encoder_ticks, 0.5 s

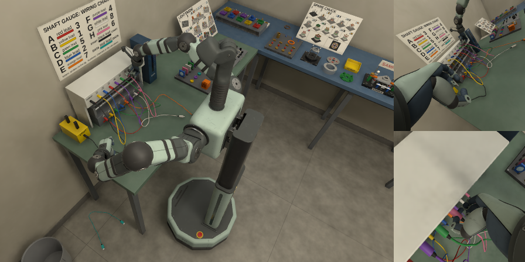R joints 127 1 8 71 5 -40 100, 658 -144 1079, 34 64 -69, 4 -74 -67, 2, tips 14 29 90, 15 49 92, 5 38 53, -9 37 46. L joints 169 45 -38 118 -37 -36 -70, 392 301 1103, 5 -41 -91, -67 66 -34, 14, tips 14 -21 90, 14 -58 91, 6 -37 62, -8 -34 55. Torso joints 807. Base. Camera -178 748 2106, 23 -57 -79, -88 -47 8
3498,2060,2143,2851,2109,1598,3184,2,14,29,90,15,49,92,5,38,53,-9,37,46,3975,2555,1621,3393,1622,1639,1253,14,14,-21,90,14,-58,91,6,-37,62,-8,-34,55,807,0,0,2048

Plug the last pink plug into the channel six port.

3503,2061,2143,2859,2108,1610,3182,1,17,44,81,19,31,79,5,38,53,-8,37,46,3974,2556,1622,3392,1622,1639,1253,13,14,-21,90,14,-58,91,6,-36,62,-9,-34,56,807,0,0,2048
